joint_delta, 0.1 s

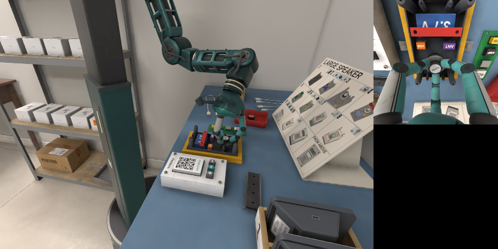R joints 73 17 77 -40 -98 -88, 128 -393 900, 0 0 -100, 98 18 0, 27, tips 0 -23 152, 18 11 153, -19 11 152. Torso joints 825. Base. Camera -290 -746 1239, 52 71 -48, 81 -59 0

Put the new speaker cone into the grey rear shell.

R500501485501511509485t500506498i491494496m509494496 B500500500
